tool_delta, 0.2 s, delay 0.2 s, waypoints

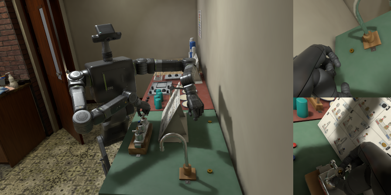R -91 599 1227, -15 95 26, 88 0 48, 9, tips 15 31 124, 16 64 125, 7 45 62, -10 43 56, -22 42 51. L 197 545 998, 0 100 0, -17 0 98, 23, tips 17 -21 106, 17 -73 108, 6 -44 74, -10 -41 66, -21 -39 60. Base. Camera 747, -4 36 93, 99 11 0

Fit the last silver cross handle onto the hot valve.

R500500500500500500491t503524491i504478492m500500501r500500500l500500500 L499500500500500500501t499500500i500501499m500500500r500501500l500500500 B500500500
